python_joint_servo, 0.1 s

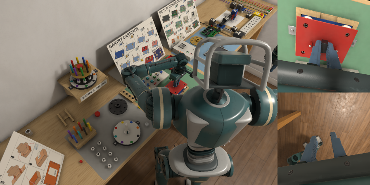R joints 101 73 -104 77 -86 88 -159, 458 -521 975, 0 1 -100, -30 -95 -1, 30. L joints 71 25 -79 106 74 -97 122, 408 58 913, 1 0 -100, -70 72 0, 13. Torso joints 401. Base. Camera -473 318 1946, 62 -2 -78, -3 -100 0
right.servo_j([1.767, 1.277, -1.809, 1.343, -1.495, 1.533, -2.776])
right.gripper.move(0.030)
left.servo_j([1.247, 0.443, -1.376, 1.848, 1.292, -1.700, 2.130])
left.gripper.move(0.013)
torso.move(0.401)
base.move(0.000, 0.000, 0.000)

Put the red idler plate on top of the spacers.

right.servo_j([1.766, 1.276, -1.810, 1.342, -1.495, 1.533, -2.776])
left.servo_j([1.243, 0.444, -1.380, 1.849, 1.285, -1.695, 2.129])
left.gripper.move(0.000)
